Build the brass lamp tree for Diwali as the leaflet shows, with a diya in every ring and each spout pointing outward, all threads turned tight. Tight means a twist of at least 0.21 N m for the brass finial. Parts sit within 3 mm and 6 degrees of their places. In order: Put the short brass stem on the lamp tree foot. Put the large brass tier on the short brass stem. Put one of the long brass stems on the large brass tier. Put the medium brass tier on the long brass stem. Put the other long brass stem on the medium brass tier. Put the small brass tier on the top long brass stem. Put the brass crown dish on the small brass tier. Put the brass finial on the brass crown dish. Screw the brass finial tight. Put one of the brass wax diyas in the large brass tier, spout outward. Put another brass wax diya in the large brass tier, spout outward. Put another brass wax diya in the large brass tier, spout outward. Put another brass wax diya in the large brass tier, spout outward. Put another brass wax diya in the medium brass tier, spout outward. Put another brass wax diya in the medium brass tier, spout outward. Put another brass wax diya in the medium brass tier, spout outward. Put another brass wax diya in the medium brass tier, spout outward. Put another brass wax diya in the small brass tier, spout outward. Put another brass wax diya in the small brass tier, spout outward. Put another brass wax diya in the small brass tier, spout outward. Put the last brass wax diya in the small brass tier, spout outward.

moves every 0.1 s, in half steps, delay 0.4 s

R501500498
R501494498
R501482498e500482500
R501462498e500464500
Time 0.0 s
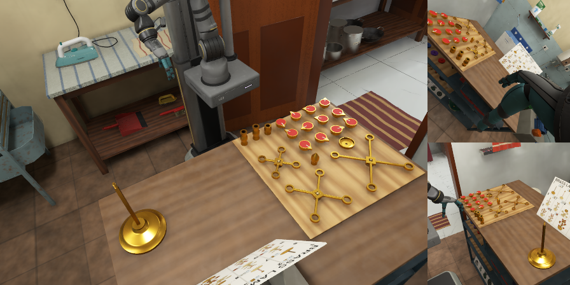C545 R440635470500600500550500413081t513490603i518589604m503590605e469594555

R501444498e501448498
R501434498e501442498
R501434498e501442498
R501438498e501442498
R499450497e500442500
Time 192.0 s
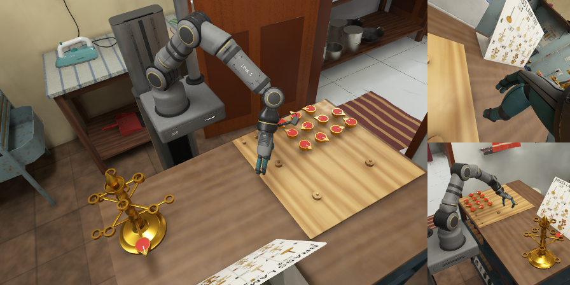C545 R521684394500600500458500409049t513509604i517570605m503570605e474594455

R562514634501486498500
R555516637500488500500
R550516634500488500500
R545522620500490500500
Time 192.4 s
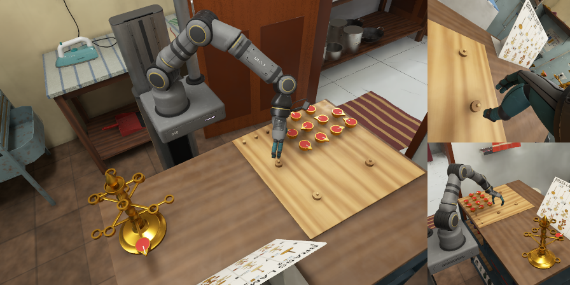C545 R535687413500600500465500406049t513509604i517570605m503570605e479597461

R533530595500492500500
R523532564503494499500
R511522536
hold
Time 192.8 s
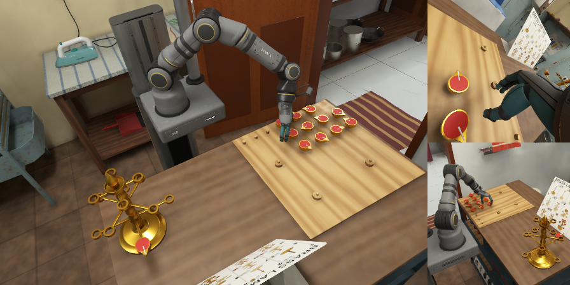C545 R543689431500600499471499404049t513509604i517570605m503570605e483599469

hold
R498500499500500500500
hold
hold
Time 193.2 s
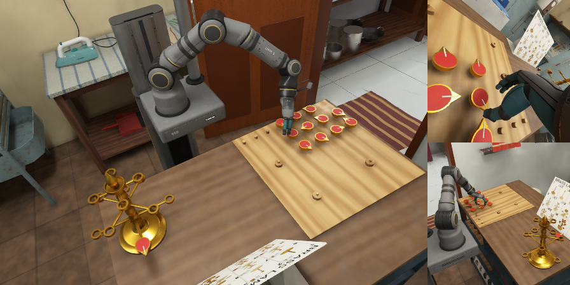C545 R548694444500600500474500403049t513509604i517570605m503570605e487602473

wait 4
R514514492
R528528488t500503500i500497500m500497500
R533540487t500505500i500495500m500495500
R527542490t500505500m500495500
R515532495t500505500i500495500m500495500
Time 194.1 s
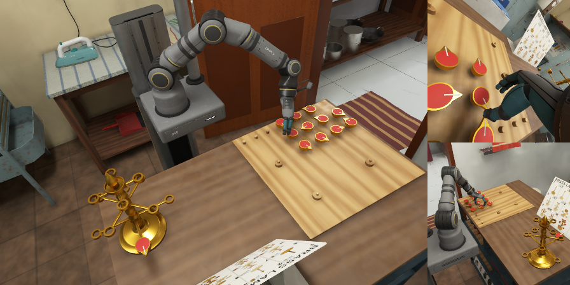C545 R548694444500600500474500403049t513509604i517570605m503570605e487602473

Rt500504500i500495500m500495500
Rt500499500i501500500m500495500
Rt500502500i500498500m500499500
Rt500509499i500495499m500499499
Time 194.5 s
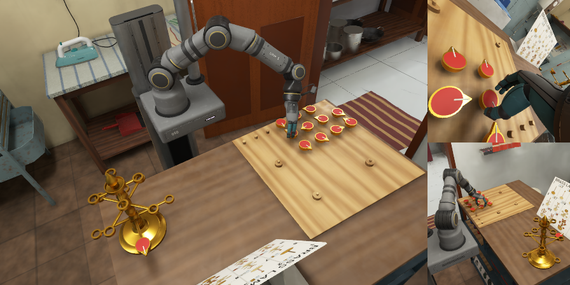C545 R551698443499600500474500403043t513512604i517566605m503567605e491608473

Rt501515498i500492499m500498499
Ri500492499m500496499
Rt501512498m500495499
Rt501510499i499493499
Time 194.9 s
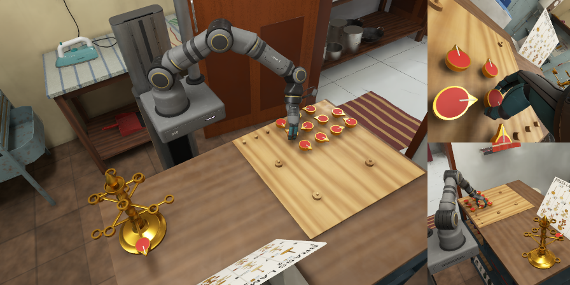C545 R553701443500600500474500403039t513512605i518564606m503563606e492610473

Rm501496499
hold
R498498499
R498494499
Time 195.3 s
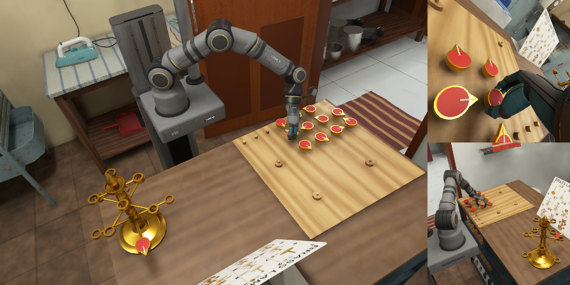C545 R553701443500600500474500403036t513515605i518563606m503563605e492610473

R498486499
R495476497
R476466489500502500500
R451458477500506500500e467450486
R419456461500510500500
R389456448500512500500
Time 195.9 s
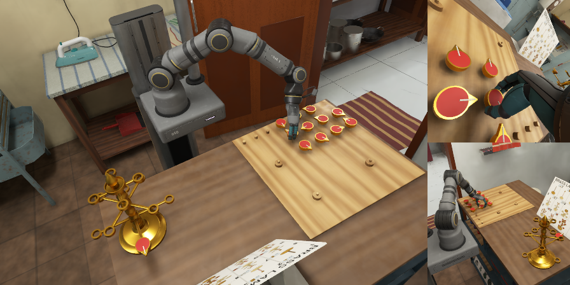C545 R553701443500600500474500403036t513514605i518563606m504563605e492609473

R371458440500514500500t500513497i500492498m500496499
R361460437500514500500t500514497i500491498m500495499
R359460436502514501500t501515497
R358462435501514503500
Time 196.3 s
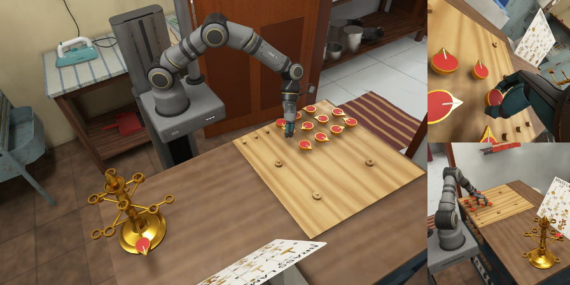C545 R547695440500600500472500404036t513514605i518563606m504563605e488603471

R359462433501516503500
R359462436501516503500
R359462436500516500500
R359462436500516500500
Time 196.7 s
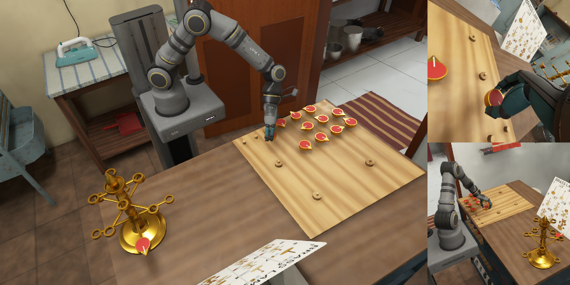C545 R527689431501600500466500406036t512515604i518563605m504563605e475591469

R359462436500514500500
R359462436501514503500
R359462436501514503500
R359462436501516503500
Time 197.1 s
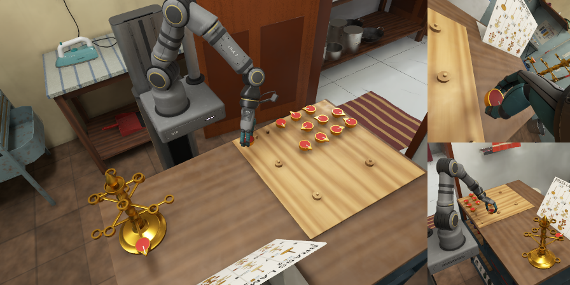C545 R509684422500600500459500409036t512515604i518563605m504563605e462582469

R359462436500516500500
R358462438500516500500
R358464438500514500500
R357464439499514502500
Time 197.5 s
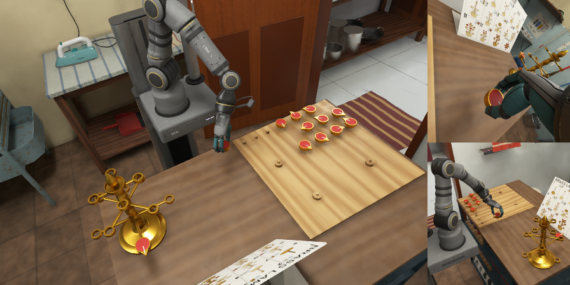C545 R484677412500600500452500412036t512515604i518563605m504563605e448578471

R357466444499514502500
R354470449499514502500
R352480461499514502500
R350492472499512502500
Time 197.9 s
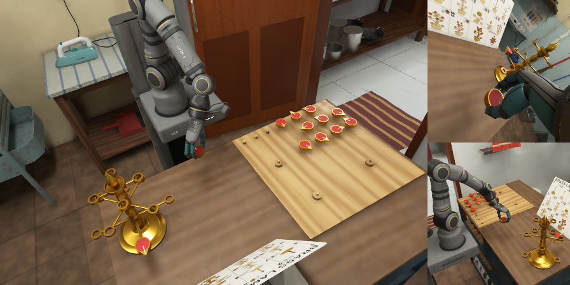C545 R463672402501600501445501417036t512515604i518563605m504563605e437576474

R352510480
R357528476
R364536459502502501500
R378536440
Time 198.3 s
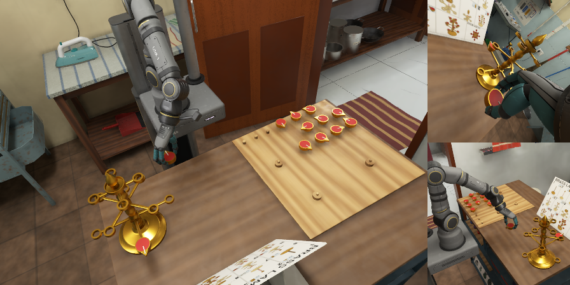C545 R443667395500600500440501420036t512515604i518563605m504563605e431576477

R399536435
R423538442
R451530461
R476518477497500501500
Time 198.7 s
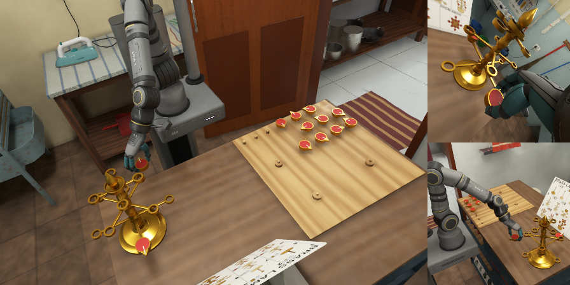C545 R418670390500600501436501423036t512515604i518563605m504563605e431576475

Rt503514498
Rt503510498i499494499m500496499
hold
Rt501510498
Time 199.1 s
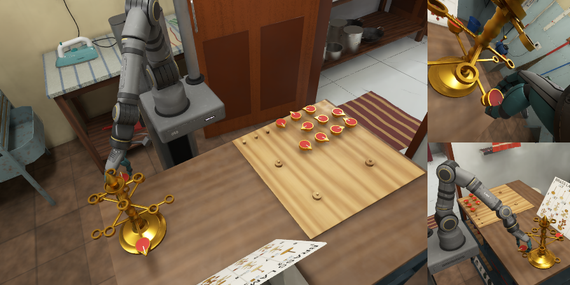C545 R404676382500600502436501423036t512515604i518563605m504563605e438578461

R500500500
hold
R500504500
R498512499501500503500t499510498
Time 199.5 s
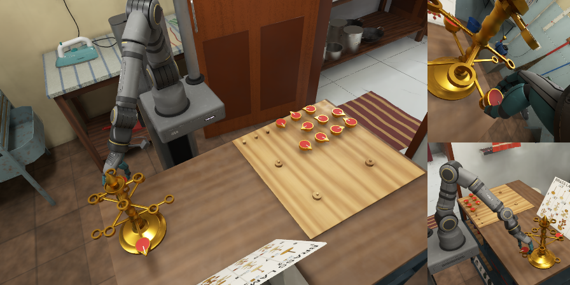C545 R403676381500600501436500423036t514514604i518563605m503563605e438579459

R498520499
R499526497
R501522498
R500516500
hold
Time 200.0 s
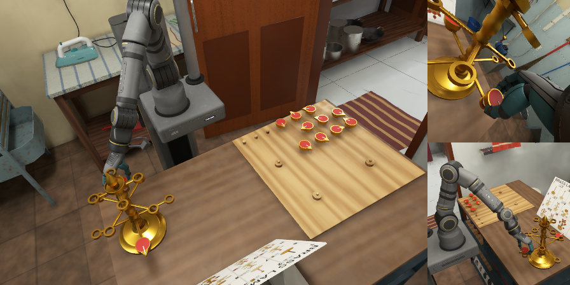C545 R403677381500600501436500423036t514514604i517563605m503563605e439579458

hold
hold
hold
hold
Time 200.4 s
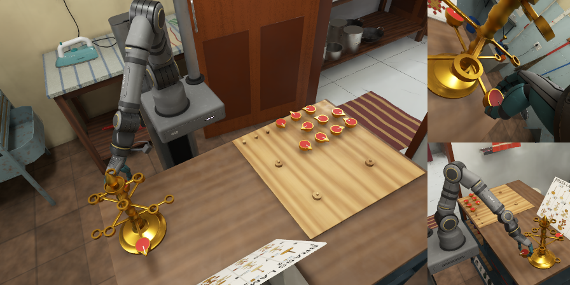C545 R403681381499600501436500423036t513514604i517563605m503563605e441580455

Rt500505500i500497500m500498500
R499498497t499500500i500499500m500499500
Rt500499500i500501500m500501500
Rt500499500i500502500m500502500
Rt500498500i500503500m500503500
R500494500t500498500i500503500m500503500
R500474500t500496500i500505500m500505500
R497448501t500497500
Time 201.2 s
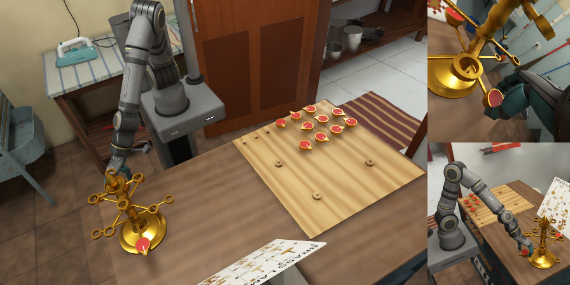C545 R403681381499600501436500423039t513512604i518563605m503563605e441581455

R496416500
R491390500
R491370500
R491358500502498501500
R505354491503494499500
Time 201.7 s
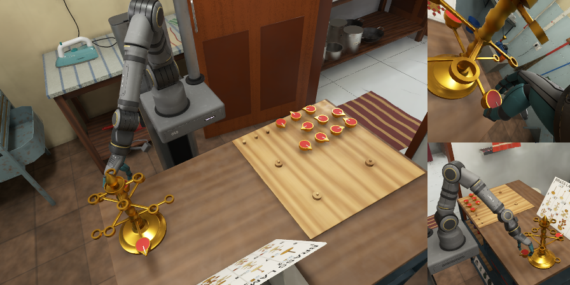C545 R403679381499600501436500423046t513509604i518568605m503568605e440579457

R523356481503488499500
R552372461501480498500
R581394447500472500500
R605420433500466500500
